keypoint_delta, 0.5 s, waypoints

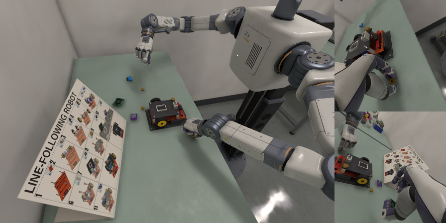R -83 470 753, -4 94 -34, -12 -34 -93, 27, tips 17 18 106, 16 76 107, 6 44 74, -10 40 66, -22 39 59. L 150 640 447, 0 100 0, 50 0 -87, 12, tips 15 -32 124, 24 -58 125, 6 -61 125, -10 -40 63, -21 -40 56. Base. Camera 657, 3 73 68, 100 -4 0

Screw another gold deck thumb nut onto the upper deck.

Rt500500500m500500500r500500500l501500500 L496463501495500512505500490t501489497i499505498m500506497r500500495l501499497 B500500500
